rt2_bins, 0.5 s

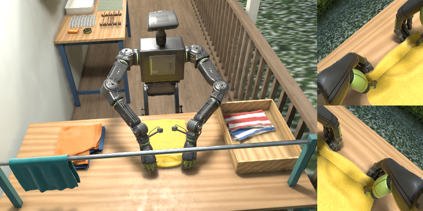R 643 -89 825, -11 13 -98, 98 19 -8, 31, tips 15 24 124, 21 69 125, 4 69 125, -12 70 121, -28 72 109. L 634 76 823, -13 -14 -98, -98 19 10, 31, tips 15 -24 124, 21 -70 126, 4 -70 125, -13 -70 122, -27 -72 109. Base. Camera 1617 -79 2119, -75 2 -66, 6 100 -3

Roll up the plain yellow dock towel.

0 122 128 127 129 108 126 173 128 128 128 128 128 128 128 128 128 128 128 128 128 128 128 125 128 128 128 106 129 174 128 128 128 128 128 128 128 128 128 128 128 128 128 128 128 128 128 128
